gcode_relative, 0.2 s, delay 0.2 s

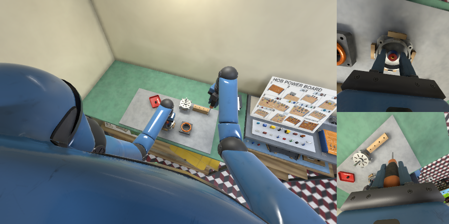R 600 -20 241, -1 0 -100, -34 -94 0, 30. L 465 213 33, 0 0 -100, -10 99 0, 37. Base. Head 25 60. Camera 91 28 912, 45 21 -87, 43 -90 0

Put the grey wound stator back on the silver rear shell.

T1 G91 G1 X0.0 Y0.0 Z0.0 A0.0 B0.0 C0.0 S24.5
T2 G91 G1 X0.8 Y0.2 Z3.6 A0.0 B0.0 C0.0 S33.7
